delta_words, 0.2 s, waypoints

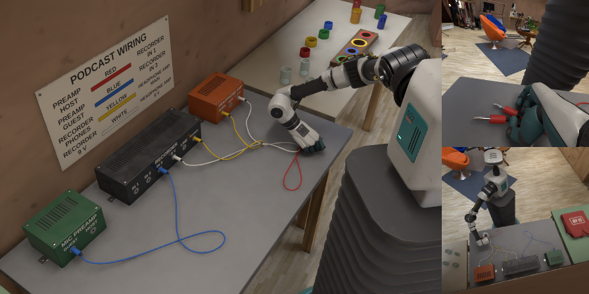R 345 1106 1217, 33 90 28, 65 0 -76, 12, tips 17 28 106, 18 67 107, 6 43 74, -10 41 66, -21 39 60. Base. Camera 1106, 0 67 74, 100 0 0

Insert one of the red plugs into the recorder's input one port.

R right 6 near 4 tipaway 0t499499501i500500500m500500500r500500499l500500500 B500501500
